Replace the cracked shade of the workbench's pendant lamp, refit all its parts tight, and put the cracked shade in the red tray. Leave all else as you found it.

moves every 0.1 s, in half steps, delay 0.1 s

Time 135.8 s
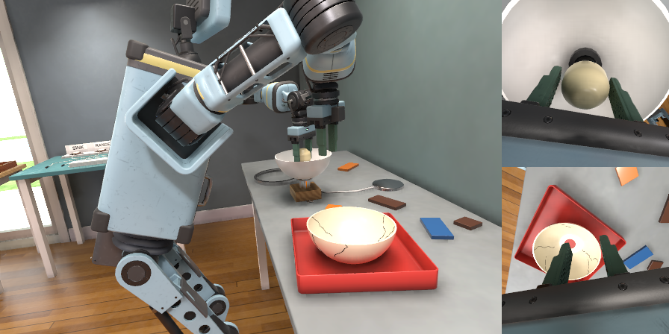C515 R549550455500600500571500571040e533475382 L545571529500600500433500426066e500508592

L500500500500418500500
L500500500500400500500e500494500
L500498500500398500500
L500498500502398501500
L500500500502396501500
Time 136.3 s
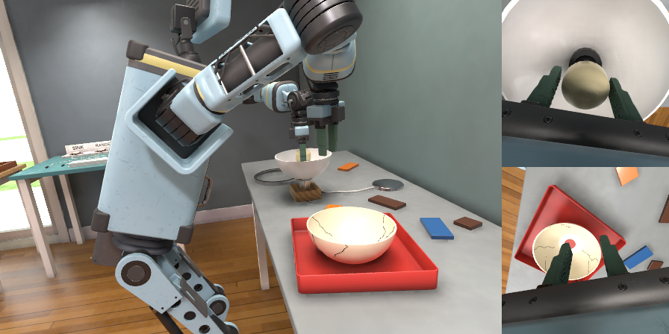C515 R549550455500600500571500571040e533475382 L545571529500600500506500400066e500507592

L500500500500396500500e500494500
L500500500500396500500
R500500500 L500500500500398500500
L500500500500398500500
L500500500500398500500e500494500
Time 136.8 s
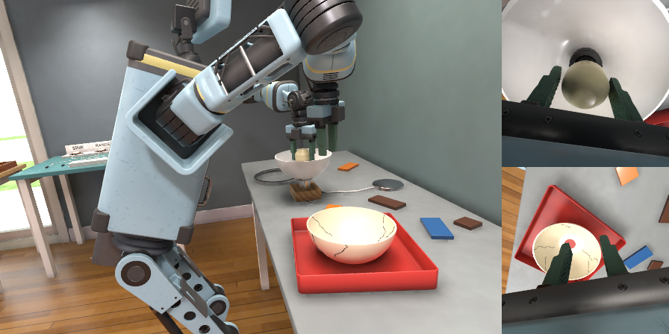C515 R549550455500600500571500571040e533475382 L545571529500600500581500441066e500507592

L500500500502396501500
L500498500503396500500
L500498500501396498500
L498500499500398500500e500490497
L500500500500398500500
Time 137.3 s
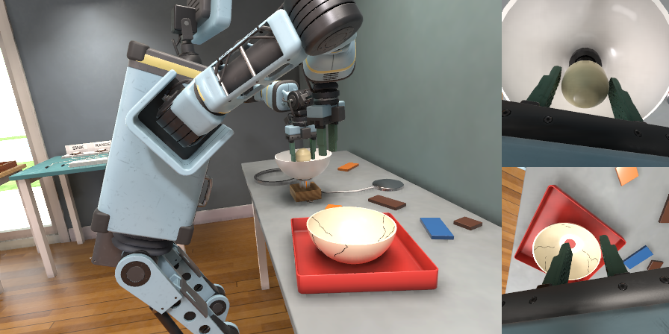C515 R550550455500600500571500571040e533475382 L545571529500600500594500534066e500506592

L502500501500396500500
L500504500500396500500
L500498500502398501500
L498498499502398501500e501490498
L500500500500396500500
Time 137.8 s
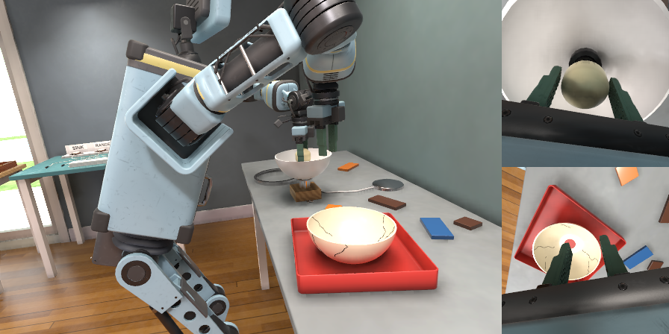C515 R550550455500600500571500571040e533475382 L545571529500600500525500597066e500505591

L500500500501396498500
L500498500503396500500
L500500500502398501500e501488496
L500500500500398500500
L500498500500404500500
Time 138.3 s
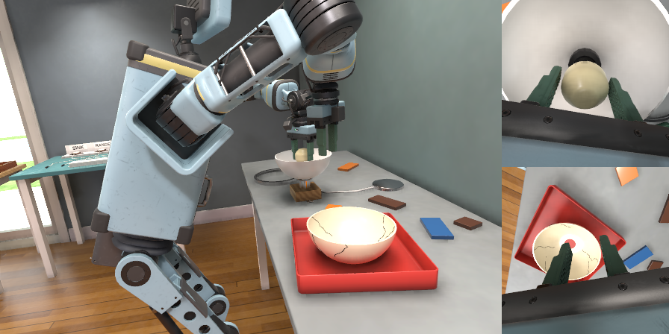C515 R549550455500600500571500571040e533475382 L545571529500600500434500575066e501503591

L499504502500440500500
L500500500500478500500
hold
L501500498500500500486
hold
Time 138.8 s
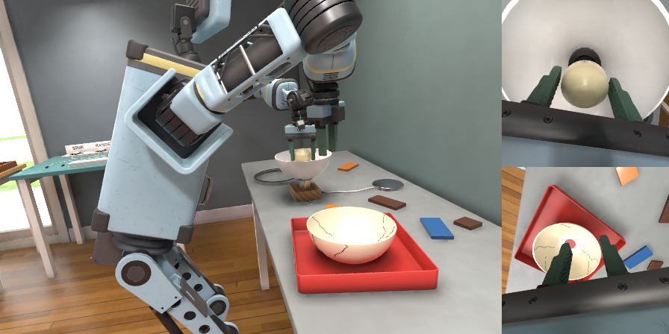C515 R550550455500600500571500571040e533475382 L545571529500600500407500537065e500502591

hold
hold
L500500500500508500500
L500500500500544500500
L500500500500582500500
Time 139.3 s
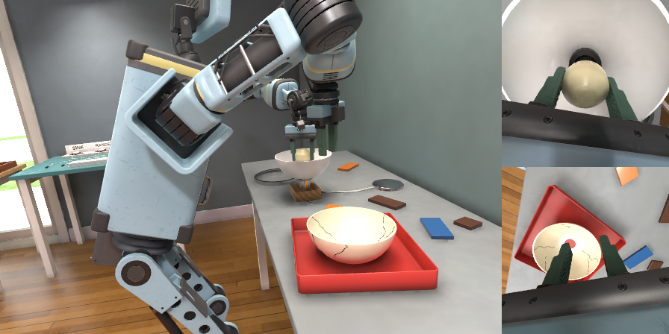C515 R550550455500600500571500571040e533475382 L545571529500600500410500544055e500502591

L500500500500600500500
L500500500500602500500e500500500
L500500500499604502500
L500500500499604502500
L500500500498602499500
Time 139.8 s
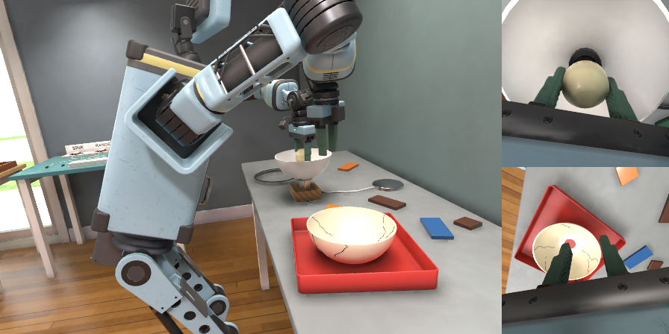C515 R550550455500600500571500571040e533475382 L545571529500600500472500596055e501503591

L500500500498602499500
L500500500497604500500e499500502
L500500500497604500500
L500500500497602500500
L500500500499602502500
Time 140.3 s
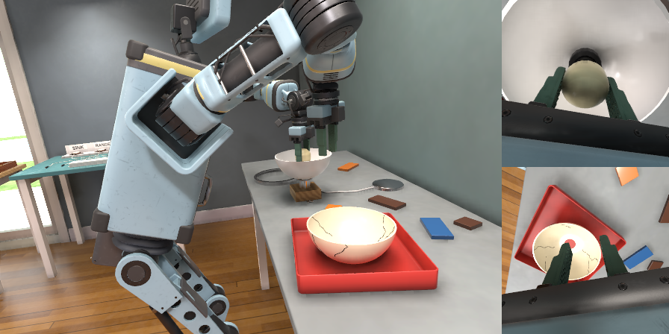C515 R550550455500600500571500571040e533475382 L545571529501600501564499577055e500504591

L500500500499602502500
L500500500499604502500e500502500
L500500500499604502500
L498500499499604502500
L498500499499602502500
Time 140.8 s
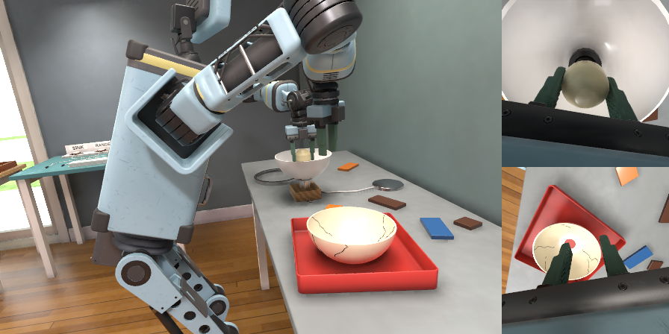C515 R550550455500600500571500571040e533475382 L545571529501600500598499481055e500506592

L498500499499602502500e501500498
L498500499500604503500
L498500499500604503500
L498500499500602503500
L500500500499602502500
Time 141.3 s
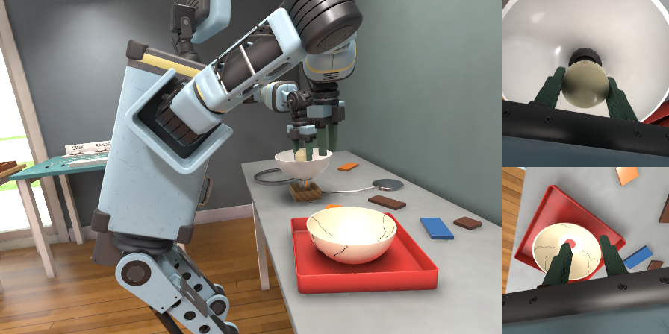C515 R550550455500600500571500571040e533475382 L545571529501600500548499412055e500507592

L500500500500604500500e501498498
L500500500500604500500
L500500500500604500500
L500500500500596500500
L500500500500560500500
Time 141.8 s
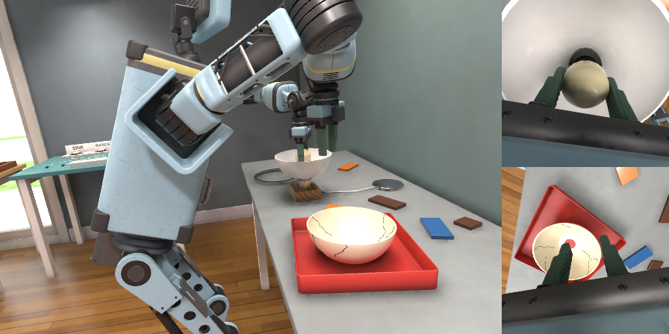C515 R550550455500600500571500571040e533475382 L545572529500600500447500415055e500508592

hold
hold
hold
L500500500500500500511
hold
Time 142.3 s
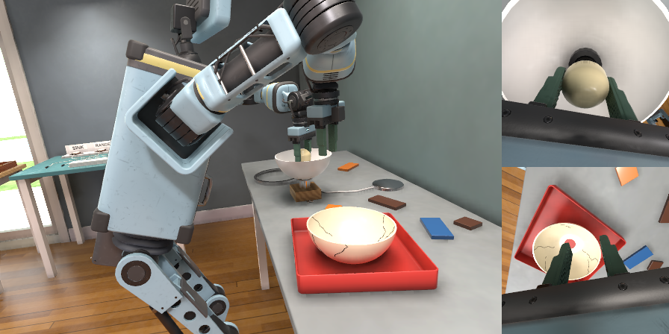C515 R550550455500600500571500571040e533475382 L545572529500600500433500426060e500508592

hold
hold
L500500500500476500500
L500500500500436500500e500494500
L500500500500408500500
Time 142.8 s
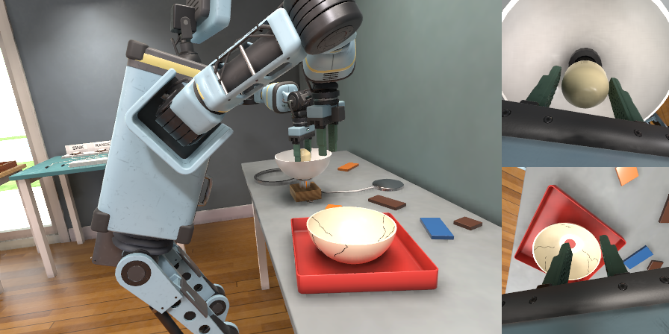C515 R550550455500600500571500571040e533475382 L545572529500600500451500413066e500508592

L498500499500398500500
L499500502500396500500e500494500
L499500502500396500500
L500500500500396500500
L501500498500396500500
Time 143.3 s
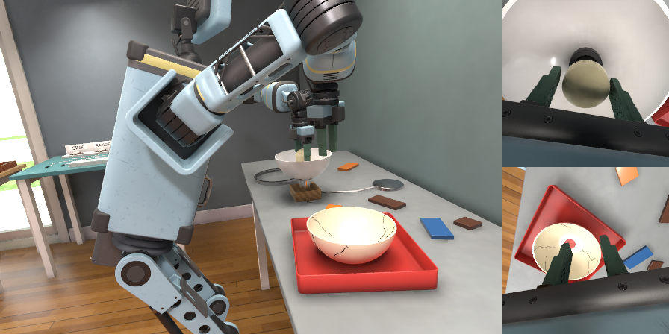C515 R550550455500600500571500571040e533475382 L545572529500600500544500410066e500507592

L500500500502398501500
L500500500502398501500e501494498
L500500500500396500500
L500500500500396500500
L500500500500398500500e500492497
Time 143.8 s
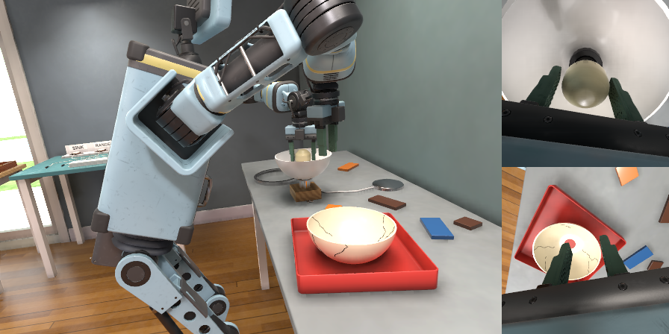C515 R550550455500600500571500571040e533475382 L545572529500600500599500486066e500507592

L500500500502398501500
L500500500503398500500
L500504500502396501500
L500500500500396500500
L500500500500398500500e500492500
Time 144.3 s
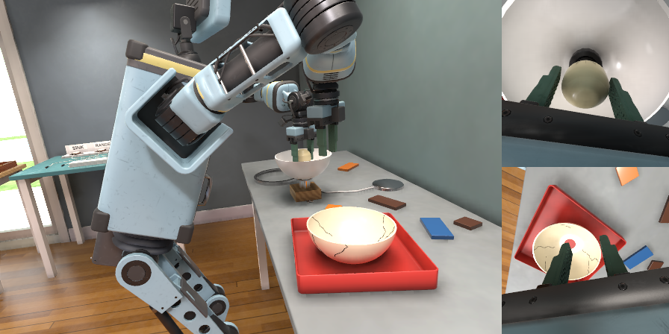C515 R550550455500600500571500571040e533475382 L545572529500600500574500567066e501506591

L500500500501398498500
L500500500501396498500
L500500500500398500500
L500500500502398501500e501494498
L500500500502396501500
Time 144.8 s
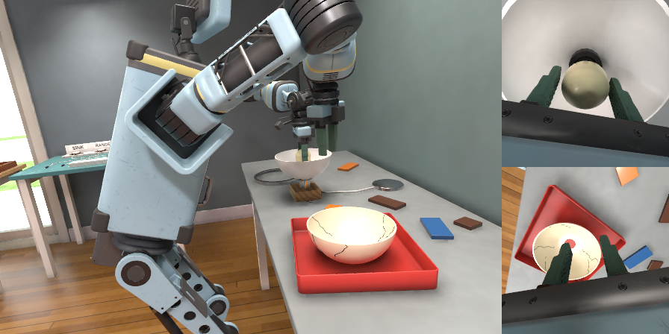C515 R550550455500600500571500571040e533475382 L545572529500600500477500597066e501504591

L500500500500396500500
L500500500500396500500e498490499
L500500500500398500500
L500500500500422500500
L500502500502460501500
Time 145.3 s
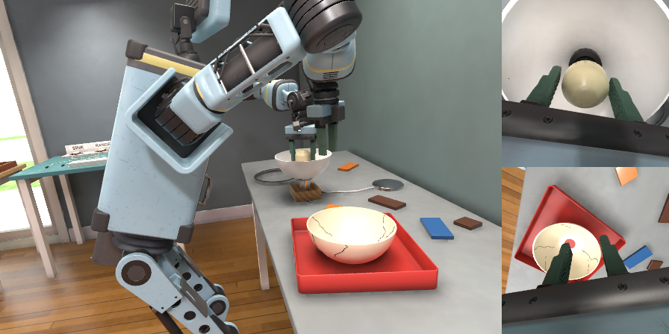C515 R549550455500600500571500571040e533475382 L545572529500600500409500542066e500503591

hold
L500500500500500500500
L500500500500502500486
L500500500
hold
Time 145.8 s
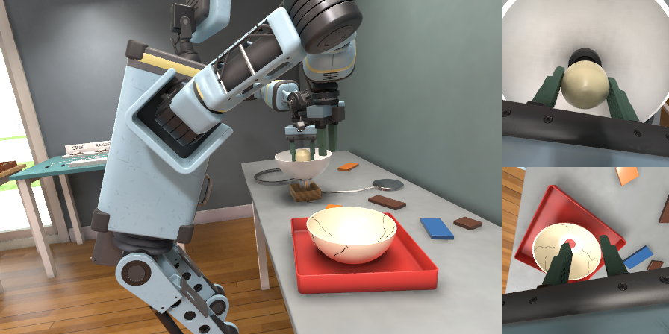C515 R550550455500600500571500571040e533475382 L545572529500600500407500538056e501503591

hold
L500500500500524500500
L500500500498568499496
L500500500498598499500
L500500500498606499500
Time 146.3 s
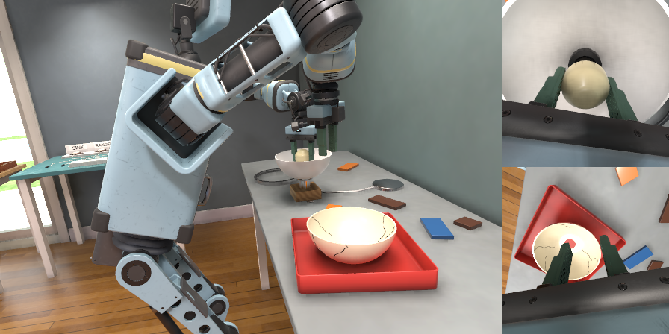C515 R550550455500600500571500571040e533475382 L545572529500600500432500573055e501504591

L500500500497606500500e499498502
L500500500497608500500
L500500500497608500500
L500500500497608500500
L500500500497608500500
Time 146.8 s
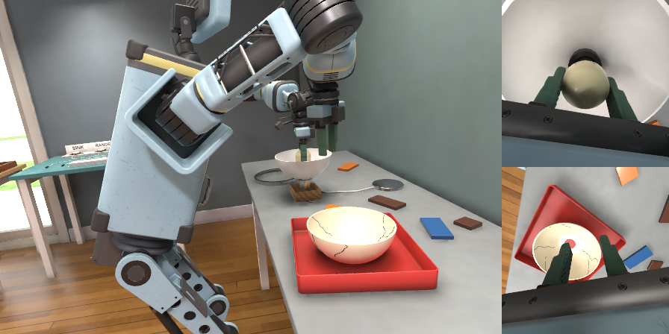C515 R550550455500600500571500571040e533475382 L545572529500600501527499596055e501505591

L500500500497606500500
L500500500496606502500e498502503
L500500500496608502500
L498500499498608503500
L498500499498608503500
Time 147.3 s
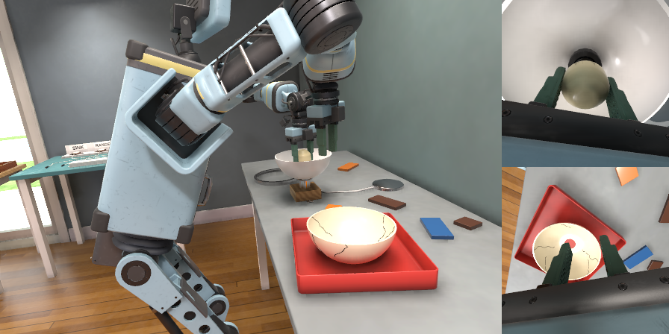C515 R550550455500600500571500571040e533475382 L545572529501600501596498528055e500506591

L498500499498606503500
L500500500499608504500e501500498
L500500500500608503500
L500500500500608503500
L500500500500610503500
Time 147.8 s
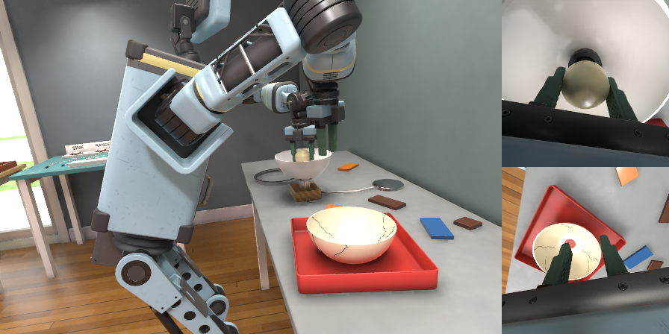C515 R549550455500600500571500571040e533475382 L545572529501600500582499443057e500507592

L498500499500616500500e501498498
L498500499500606500500
L500500500500586500494
L500500500500558500500
L498500499500532500500
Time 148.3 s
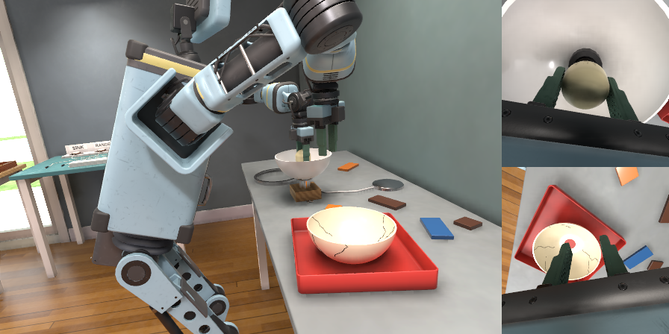C515 R550550455500600500571500571040e533475382 L545572529500600500512500401056e500508592

hold
hold
hold
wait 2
L500500500500508500515
hold
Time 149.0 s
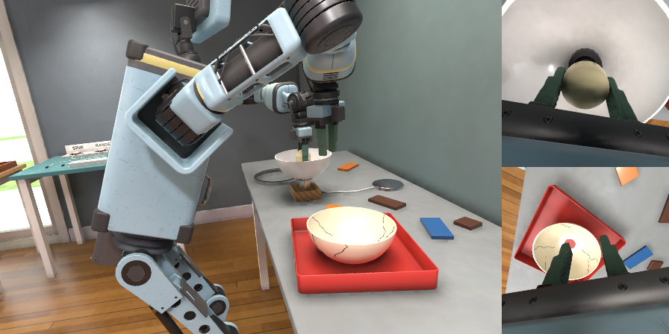C515 R550550455500600500571500571040e533475382 L545572529500600500507500400064e500508592

hold
L500500500500502500500
L500488500
L500468500500498500500
L502442501500496500500
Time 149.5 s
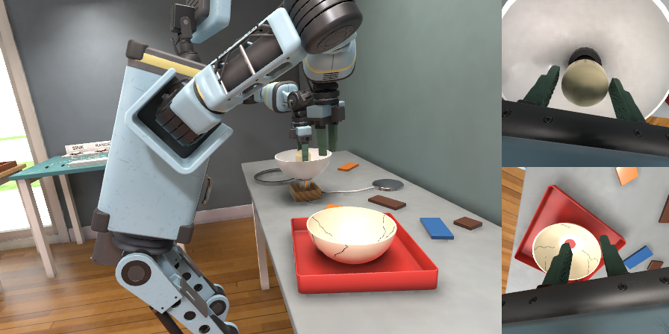C515 R550550455500600500571500571040e533475382 L545569529500600500506500400070e500506592

L502420501500494500500
L495418514500490500465
L485436534500486500500e472462524
L473462557500484500500
L462486581502484501500
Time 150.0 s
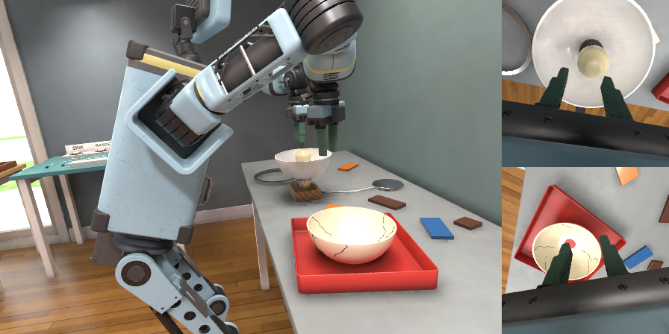C515 R550550455500600500571500571040e533475382 L542552536500600500516500401035e494497597

L458500593500484500500
L455506596500484500500
L457506595502484501500
L455506594502484501500e417510548
L455504594500484500500e410506543
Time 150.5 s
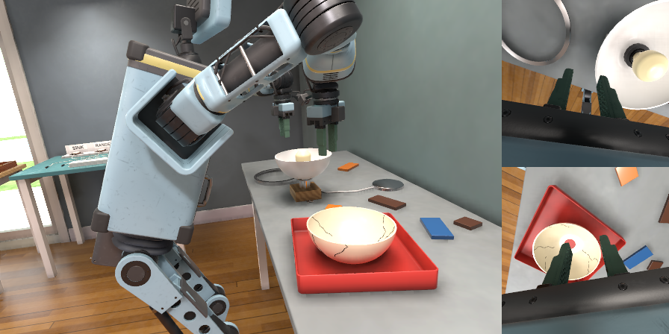C515 R550550455500600500571500571040e533475382 L531552559500600500530500404035e477500611

L457502595500484500500
L457504595499484502500
L455508594500484503500
L457504595502484501500
L457504595502484501500
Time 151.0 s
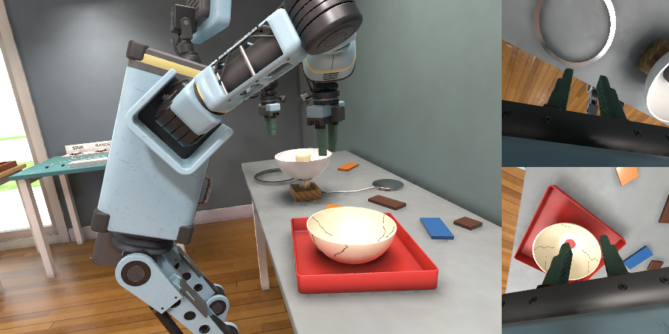C515 R550550455500600500571500571040e533475382 L518554588500600500545500411035e448505621

L457508590500484500500
L462516584501484498500
L467530570503484500500
L474546555502484501500
L483562540500484500500
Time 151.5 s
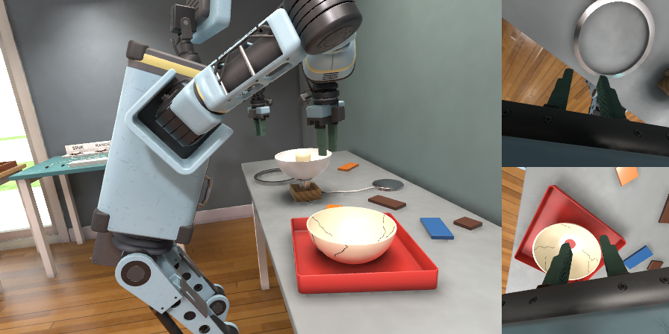C515 R549550455500600500571500571040e533475382 L508560609500600500558500419035e432510622

L488578526500484500500
L493588512500484500500
L498592503500484500500
L498580499500488500500
L498560499500490500500
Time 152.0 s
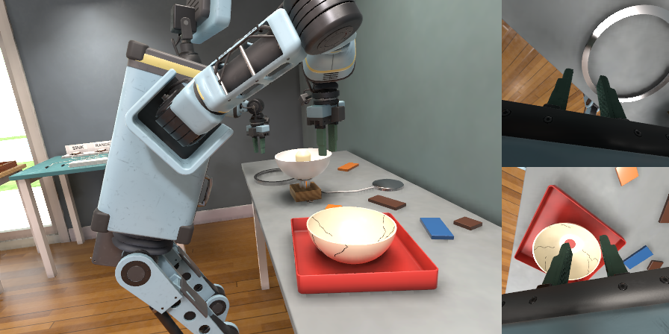C515 R550550455500600500571500571040e533475382 L506583613500600499569500428035e431514622

L500536500
L500514500501498498500
hold
hold
hold
